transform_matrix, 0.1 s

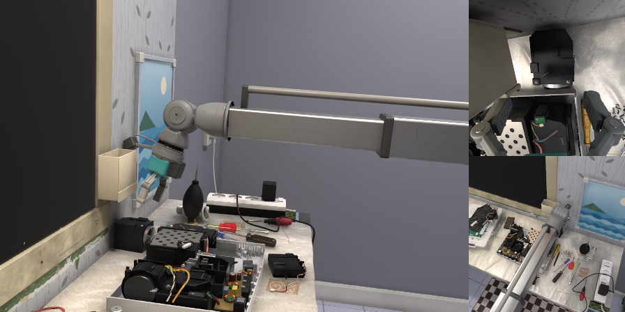R 772 730 824, 9 33 -94, 62 -76 -21, 70. Camera -37 1121 1092, 79 -59 -17, -59 -80 6
matrix: 0.784 0.615 0.085 0.772 0.560 -0.760 0.330 0.730 0.268 -0.211 -0.940 0.824; gripper: 0.070

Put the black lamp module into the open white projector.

matrix: 0.784 0.615 0.085 0.775 0.560 -0.760 0.330 0.735 0.268 -0.211 -0.940 0.824
